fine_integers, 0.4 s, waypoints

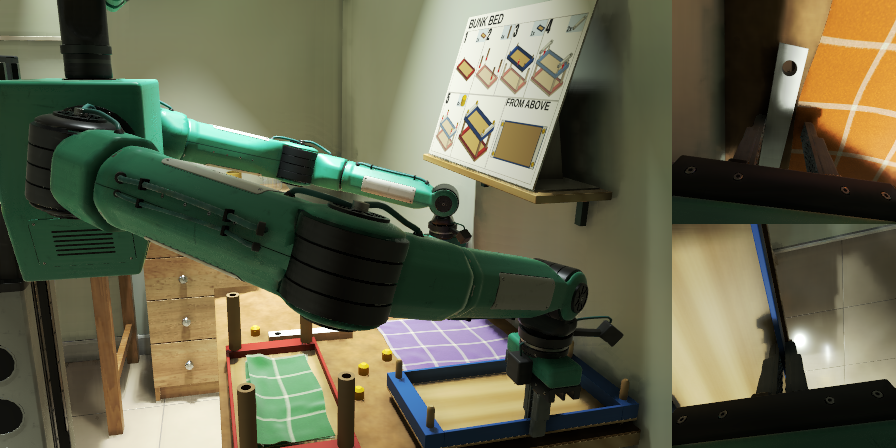R 672 -385 33, 0 0 -100, 0 -100 0, 5. L 784 218 16, 0 1 -100, -100 2 0, 40. Base. Camera 238 -996 518, 22 94 -26, 97 -22 0
67152,-38511,3326,-31378,7,24,463,78419,21785,1572,-21939,22393,27,4009,0,0,0

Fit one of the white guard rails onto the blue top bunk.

67089,-38476,3277,-31366,10,42,656,78482,21803,1546,-21938,22384,4,4006,8,3,-1
